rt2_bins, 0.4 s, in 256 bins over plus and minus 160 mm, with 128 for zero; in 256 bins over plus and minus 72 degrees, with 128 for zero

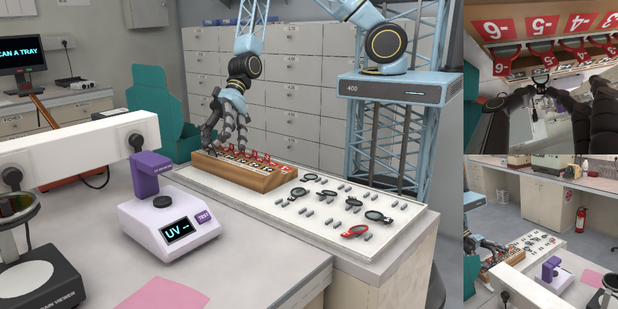R 709 -241 98, 75 12 -65, 7 96 26, 17, tips 0 -21 176, 30 99 175, 0 20 178, -30 99 175. Camera 1427 468 430, -70 -62 -35, -65 76 -5

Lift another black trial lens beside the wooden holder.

0 128 128 128 128 128 128 217 128 127 128 128 139 121 128 129 128 128 139 121
